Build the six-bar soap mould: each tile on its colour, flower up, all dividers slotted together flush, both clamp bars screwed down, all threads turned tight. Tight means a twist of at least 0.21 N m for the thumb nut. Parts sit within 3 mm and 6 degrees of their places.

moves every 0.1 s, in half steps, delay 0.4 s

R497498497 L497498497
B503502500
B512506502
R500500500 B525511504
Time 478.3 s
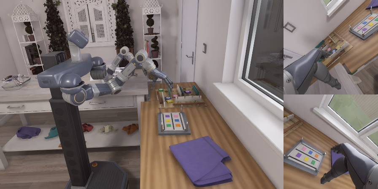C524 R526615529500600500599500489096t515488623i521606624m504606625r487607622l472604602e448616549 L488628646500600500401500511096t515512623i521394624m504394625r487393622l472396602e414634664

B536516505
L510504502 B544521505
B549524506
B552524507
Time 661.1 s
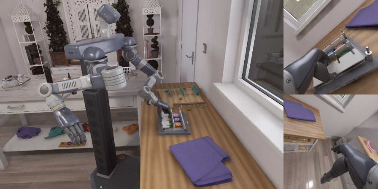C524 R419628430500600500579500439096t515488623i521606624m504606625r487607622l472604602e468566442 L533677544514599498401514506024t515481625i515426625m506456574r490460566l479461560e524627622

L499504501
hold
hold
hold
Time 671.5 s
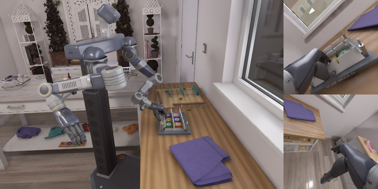C524 R419628430500600500579500439096t515488623i521606624m504606625r487607622l472604602e468565442 L528679545534594499406534504011t515472624i515434626m506457574r490460566l479461560e521631616

Lt500495499m500500497r500500497l501499497
L500500503m500500497r500500497
Lm500500497l500500498
Lm500500497r500500497l500500498
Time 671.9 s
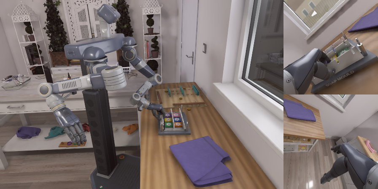C524 R419628430500600500579500439096t515488623i521606624m504606625r487607622l472604602e468565442 L527679545538593498407538504003t516466623i516440624m507457572r490460564l479461557e520631614

Lt500497499i500502500m500500497l500500498
Lm500500497r500499497l500499498
Lm500500497l500499498
Lt500497500
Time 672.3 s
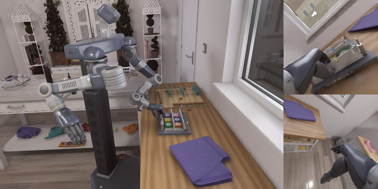C524 R419628429500600500579500439096t515488623i521606624m504606625r487607622l472604602e468565442 L527679545538593498407538504000t516464623i516441623m507456568r490460561l479460555e520631614

Lm500499498r499499499l500499499
Lt500498500i500501500m500499500r499498499
Lt500499500r500499500
L500500503500500503500i500501500m500500501
L500498503500500508500t500501500i500500499m500501500r501501500l500501500
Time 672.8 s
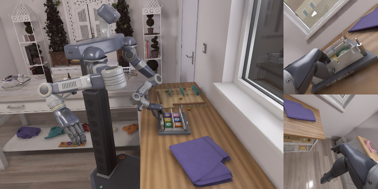C524 R419628429500600500579500439096t515488623i521606624m504606625r487607622l472604602e468565442 L527679545538593498407538504000t516464623i516441624m507456564r490459557l479459552e520631614

L500496503501500516500t500502500i500499500r500501500
L499494501500502521500
L498492504500502527500
L497492503500500530500t500501500m500500501r500500501l501500501
L499492501500500530500t500502500i500499500m500500502r500500502
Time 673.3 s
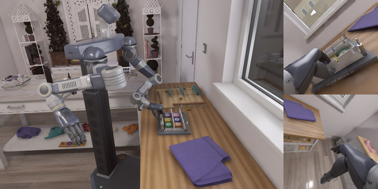C524 R419628429500600500579500439096t515488623i521606624m504606625r487607622l472604602e468565442 L526678545533594499406533504001t516465623i516441624m507456564r491459557l478459552e520631616

L499492501501502528500t499503501i499498501r500502503l500500502
Lt499504501i499497501m500500506r500501505l500501505
L497496503500500506500i499497501m500500505l500501504
Lt500502500l500500502
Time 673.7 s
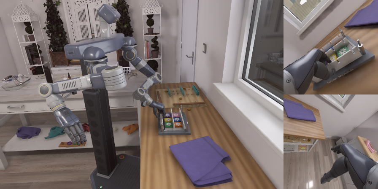C524 R419628430500600500579500439096t515488623i521606624m504606625r487607622l472604602e468565442 L526677545516599499401516505003t516466623i516440624m507456564r490459557l478459552e521630619

Li500499500m499500502r500500502l500500502
L500500503t500501500m499500502r500500502
hold
Lm500500502r500500502l500500501
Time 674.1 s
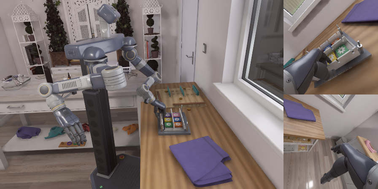C524 R419628429500600500579500439096t515488623i521606624m504606625r487607622l472604602e468565442 L525676545502600500400502506008t515470624i515436625m507457569r491460562l478460556e520630622

Lm500500502l501501502
Lm500500502
hold
hold
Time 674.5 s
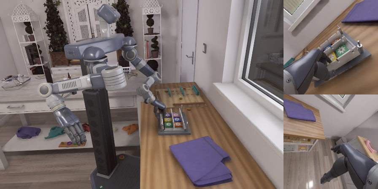C524 R419628430500600500579500439096t515488623i521606624m504606625r487607622l472604602e468565442 L525676545502600500400502506010t515471624i515435625m506457571r491460564l478460558e520630622

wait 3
Lt500496500i500505500
hold
Lt500496500i500505500
L501500501t500496500i501505500
Lt500496500i501505500
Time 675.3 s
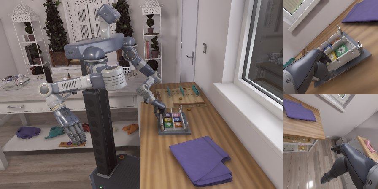C524 R419628430500600500579500439096t515488623i521606624m504606625r487607622l472604602e468565442 L525676545502600500400502506010t515471624i515435625m506457574r491460566l479461560e520630622

Lt500496500i501505500
Lt500496500i500505500
Lt500496500i500505500
Lt500497499i500504498
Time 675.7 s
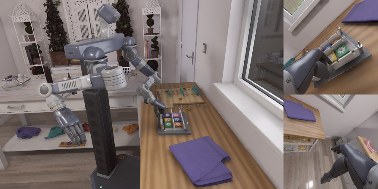C524 R419628430500600500579500439096t515488623i521606624m504606625r487607622l472604602e468565442 L525676545502600500400502506002t515466624i516442626m506457574r491460566l479461560e520630622

Lt501491497i502510496m500500498r499499498l500499498
Lt502485494i503515493m500500497r500500497l500500497
Lt502483494i503516493m500500497l501500497
Li503517493m500500497r500500497l501500497
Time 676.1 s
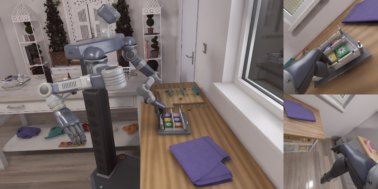C524 R419628429500600500579500439096t515488623i521606624m504606625r487607622l472604602e468565442 L525676545502600500400502506000t515463625i516445626m506457574r491460566l479461560e520630622

Lm500500497r500500497
Lt501484494m500500497r500500497l500500498
Lm500500497r500500497l500500498
hold
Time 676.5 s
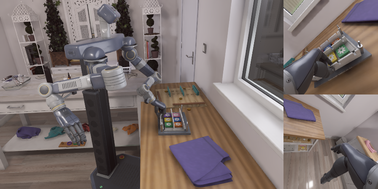C524 R419628430500600500579500439096t515488623i521606624m504606625r487607622l472604602e468565442 L525677545502600500400502506000t515462624i517447625m506457571r491460563l479461557e520630622

Lm500500497r500499497l500499498
hold
hold
Lt500484494i498517492m500499498r499499499l500499499
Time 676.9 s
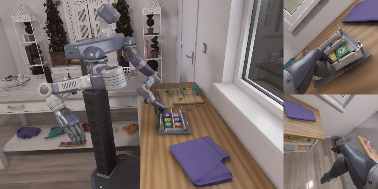C524 R419628430500600500579500439096t515488623i521606624m504606625r487607622l472604602e468565442 L525676545502600500400502505000t518462624i522447626m506457567r491460559l479461554e520630622

hold
hold
Li494517492m500499499r500498499l500499499
hold
hold
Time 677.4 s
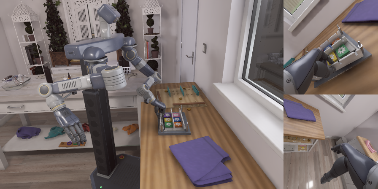C524 R419628430500600500579500439096t515488623i521606624m504606625r487607622l472604602e468565442 L525676545502600500400502505000t519462624i525447626m506456564r490459557l479459552e520630622

Lt503487495i499513494
Lt504489496i500511496
Lt504490497i500509497
Lt503492497i500508497
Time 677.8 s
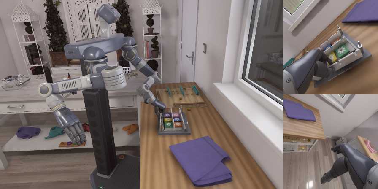C524 R419628429500600500579500439096t515488623i521606624m504606625r487607622l472604602e468565442 L525676545502600500400502505000t516462624i519447626m506455563r490457556l478458551e520630622

Lt503492498i500507497
Lt503493498m500500501
Li501506498r500500501l500500501
Lt503494498m500501502
